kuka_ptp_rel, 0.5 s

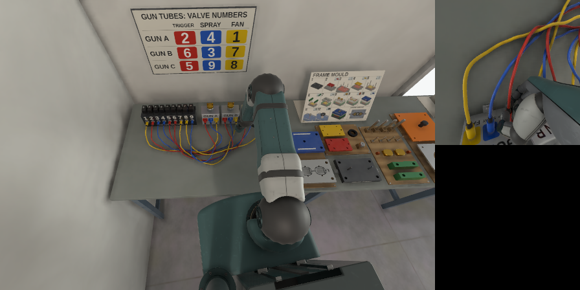R joints 9 72 88 -12 -130, 664 -126 45, 67 -56 -48, -4 62 -78, 1, tips 18 35 107, 18 58 109, 6 44 74. Torso joints 832. Base. Head -10 59. Camera 7 161 948, 51 -9 -86, -17 -98 0

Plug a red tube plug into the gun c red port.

PTP_REL {A1 -0.25, A2 -0.05, A3 0.02, A4 0.00, A5 0.17}
GRIP(0.0)
SET_thumb({thumb_x 3.2, thumb_y 20.7, thumb_z -11.8})
SET_index({index_x 3.2, index_y -18.3, index_z -11.7})
SET_middle({middle_x 0.1, middle_y -0.2, middle_z -5.5})
SET_base({forward 0.0, left 0.0, turn_left -0.09})
